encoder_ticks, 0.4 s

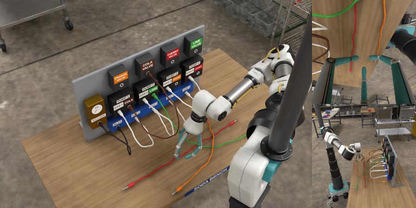R joints 60 69 -97 141 54 -55 -68, 365 -139 123, 10 36 -93, -82 56 13, 39, tips 0 -26 199, 22 13 200, -22 13 200. Torso joints 468. Base. Camera -151 703 1492, 42 -54 -73, -80 -60 -1
2736,2832,939,3649,2664,1418,1280,39,0,-26,199,22,13,200,-22,13,200,468,0,0,2048

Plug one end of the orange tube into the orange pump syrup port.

2752,2526,845,3605,2610,1121,1299,39,0,-26,199,22,13,199,-23,13,200,468,0,0,2048
